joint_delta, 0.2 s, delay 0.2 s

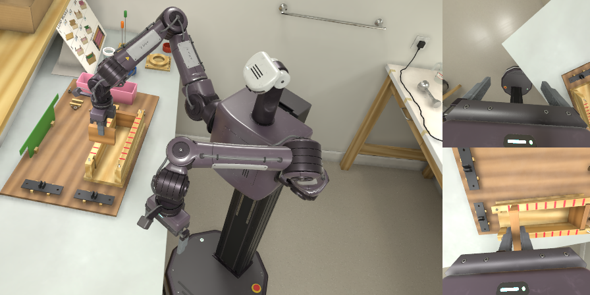R joints 19 132 -22 120 -69 34 -14, 320 -466 216, 0 -1 -100, -82 -57 0, 15. L joints 143 5 -127 79 -74 57 154, 510 52 327, 0 0 -100, 0 -100 0, 110. Torso joints 729. Base. Camera 990 458 1280, -61 -38 -69, -65 74 17

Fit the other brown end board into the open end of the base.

R435449569545522449602485 L500501502502500499502500 B500500500
